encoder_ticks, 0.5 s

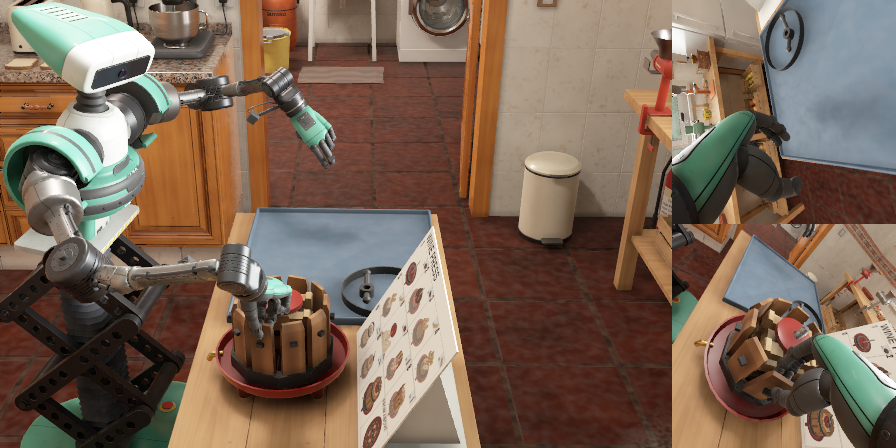R joints 70 55 -35 59 99 -101 -79, 542 -413 168, 2 3 -100, 18 98 4, 12, tips 14 32 124, 24 59 125, 7 59 126, -10 43 56, -22 42 51. L joints 69 68 -46 119 64 -84 -16, 510 299 212, 21 51 -83, -68 69 25, 52, tips 15 -13 125, 24 -80 126, 7 -81 126, -10 -40 66, -22 -39 60. Torso joints 228. Base. Camera 900 -1619 1030, -16 87 -46, 98 18 0
2843,2675,1652,2716,3175,896,1150,12,14,32,124,24,59,125,7,59,126,-10,43,56,-22,42,51,2836,2822,1521,3402,2774,1093,1869,52,15,-13,125,24,-80,126,7,-81,126,-10,-40,66,-22,-39,60,228,0,0,2048

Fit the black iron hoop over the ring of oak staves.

2905,2679,1679,2800,3190,836,1276,30,15,24,124,24,68,125,7,69,126,-10,39,63,-21,38,57,2837,2820,1521,3401,2773,1092,1869,52,15,-13,125,24,-80,126,7,-81,125,-10,-40,65,-21,-39,60,228,0,0,2048
